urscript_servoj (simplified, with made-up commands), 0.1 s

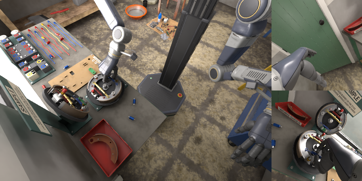R joints 52 80 -119 113 25 -63 96, 464 -185 61, 4 2 -100, 99 -15 4, 0, tips 18 36 106, 19 56 108, 7 45 63, -10 44 56, -22 42 51. L joints 58 17 -12 113 39 -86 -32, 442 404 164, 29 0 -96, -96 0 -29, 96, tips 15 12 123, 21 -106 124, 4 -106 125, -13 -107 122, -28 -104 102. Torso joints 603. Base. Camera 700 138 640, -40 -27 -88, -59 81 2
right: servoj([0.9028, 1.3940, -2.0835, 1.9647, 0.4312, -1.1031, 1.6732])
right: rq_move(255)
right: set_thumb([0.018, 0.036, 0.106])
right: set_index([0.019, 0.056, 0.108])
right: set_middle([0.007, 0.045, 0.063])
right: set_ring([-0.010, 0.044, 0.056])
right: set_little([-0.022, 0.042, 0.051])
left: servoj([1.0085, 0.2968, -0.2043, 1.9809, 0.6739, -1.4985, -0.5557])
left: rq_move(0)
left: set_thumb([0.015, 0.012, 0.123])
left: set_index([0.021, -0.106, 0.124])
left: set_middle([0.004, -0.106, 0.125])
left: set_ring([-0.013, -0.107, 0.122])
left: set_little([-0.028, -0.104, 0.102])
set_torso([0.603])
set_base([0.000, 0.000, 0.0000])

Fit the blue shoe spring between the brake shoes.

right: servoj([0.9099, 1.3841, -2.0918, 1.9611, 0.4130, -1.0946, 1.6778])
right: set_thumb([0.018, 0.040, 0.103])
right: set_index([0.020, 0.049, 0.104])
right: set_middle([0.007, 0.044, 0.063])
right: set_ring([-0.010, 0.043, 0.056])
right: set_little([-0.021, 0.041, 0.051])
